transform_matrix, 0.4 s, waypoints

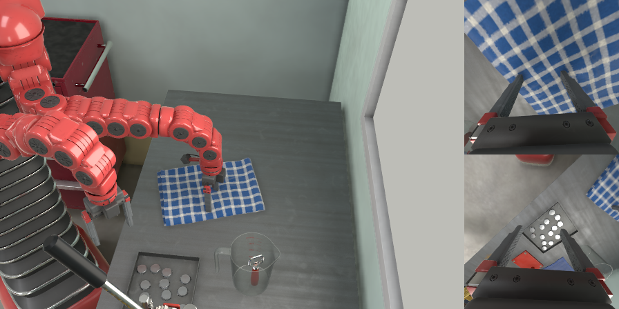R 644 127 230, 0 0 -100, 0 100 0, 80. L 569 484 16, 0 0 -100, -61 79 0, 80. Camera 1349 -79 1184, -54 45 -71, 63 78 1
right matrix: -1.000 0.000 -0.003 0.644 0.000 1.000 -0.003 0.127 0.003 -0.003 -1.000 0.230; gripper: 0.080
left matrix: -0.791 -0.612 0.001 0.569 -0.612 0.791 0.001 0.484 -0.001 0.000 -1.000 0.016; gripper: 0.080

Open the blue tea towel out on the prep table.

right matrix: -1.000 0.000 -0.002 0.644 0.000 1.000 -0.002 0.127 0.002 -0.002 -1.000 0.230
left matrix: -0.535 -0.845 0.000 0.572 -0.845 0.535 0.001 0.467 -0.001 0.001 -1.000 0.014
